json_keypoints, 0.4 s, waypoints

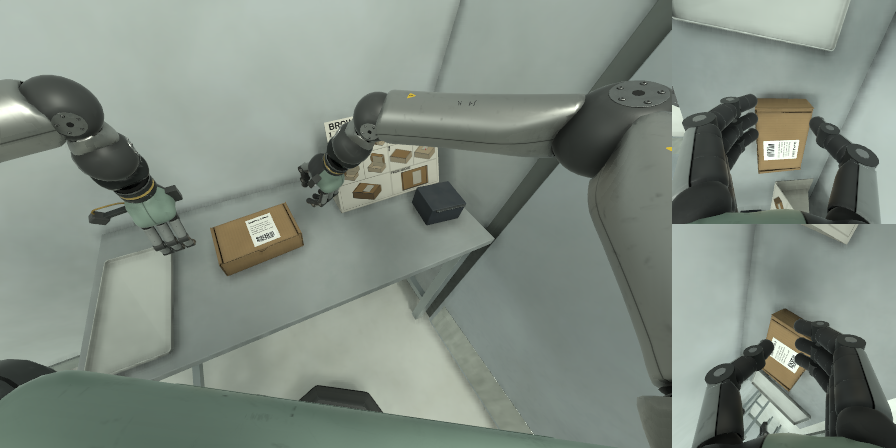R 622 135 184, 30 46 -84, -45 -71 -55, 24, tips 0 -21 145, 23 20 147, 0 21 147, -23 20 147. L 442 415 193, 13 9 -99, 83 54 16, 60, tips 0 39 145, 23 -38 147, 0 -39 147, -23 -38 147. Base. Camera 131 11 663, 62 7 -78, 12 -99 0
{"right": {"points": [586.2, 80.4, 285.0, 631.7, 151.0, 196.5, 611.8, 119.6, 172.4], "thumb": [0.0, -21.2, 144.7], "index": [23.0, 20.3, 146.8], "middle": [0.0, 20.8, 147.0], "ring": [-23.0, 19.5, 146.9]}, "left": {"points": [427.0, 404.2, 311.6, 475.4, 436.8, 199.2, 408.9, 393.4, 186.8], "thumb": [0.0, 39.5, 144.8], "index": [23.0, -38.5, 146.8], "middle": [0.0, -38.6, 147.0], "ring": [-23.0, -38.3, 146.6]}, "base": [0.0, 0.0, 0.000]}

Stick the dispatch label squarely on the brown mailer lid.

{"done": true}
